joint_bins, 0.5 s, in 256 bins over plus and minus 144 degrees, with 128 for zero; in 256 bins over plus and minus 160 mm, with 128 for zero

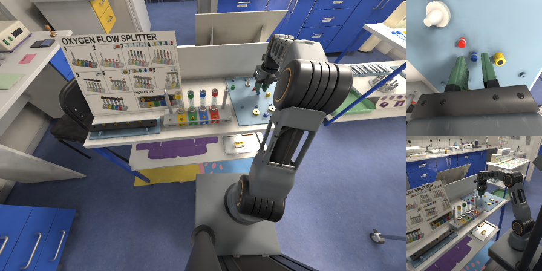R joints 14 26 83 0 71 -20, 545 -120 50, 1 0 -100, 10 -100 0, 26. Torso joints 302. Base. Camera 8 166 495, 52 -1 -86, -1 -100 0

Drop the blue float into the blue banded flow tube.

128 129 129 128 126 128 70 128 128 128 128
